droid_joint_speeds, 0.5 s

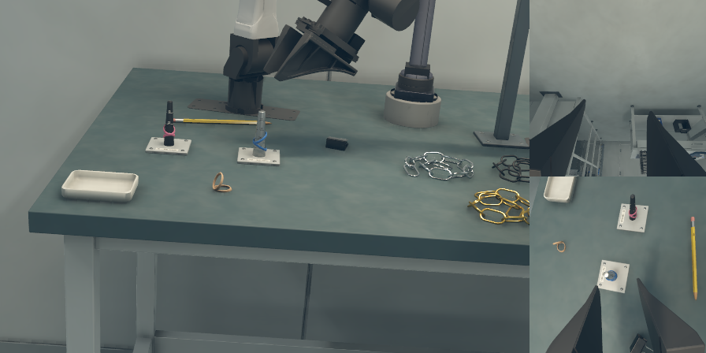R joints 53 -1 114 79 120 -64, 277 -211 133, 28 -45 -85, -86 -51 -1, 46. L joints 1 50 36 67 93 -3, 596 298 116, 46 4 -89, 4 100 7, 75. Camera 1444 -16 412, -92 -16 -36, -19 98 7

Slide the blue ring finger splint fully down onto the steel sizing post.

[0.05, -0.01, -0.03, 0.06, -0.01, 0.06, 0.39, 0.00, 0.00, 0.00, 0.00, 0.00, 0.00, 0.00]
